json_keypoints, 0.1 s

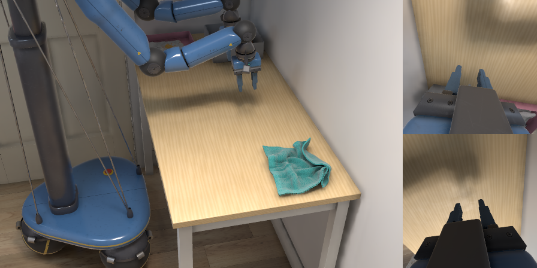R 613 -233 113, 11 7 -99, 99 -9 10, 41. L 633 -5 112, 10 -7 -99, -99 8 -11, 40. Base. Camera 102 -1764 1093, 17 78 -60, 98 -22 0
{"right": {"points": [599.9, -241.4, 232.0, 582.7, -230.7, 109.9, 642.7, -235.9, 116.1]}, "left": {"points": [620.3, 3.3, 231.5, 603.1, -2.5, 109.2, 662.1, -7.2, 115.6]}, "base": [0.0, 0.0, 0.000]}

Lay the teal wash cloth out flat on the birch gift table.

{"right": {"points": [599.8, -244.4, 231.4, 582.7, -233.3, 109.3, 642.7, -238.5, 115.4]}, "left": {"points": [620.1, 0.2, 231.6, 603.0, -5.1, 109.3, 661.9, -9.9, 115.7]}, "base": [-0.5, -20.5, -0.001]}
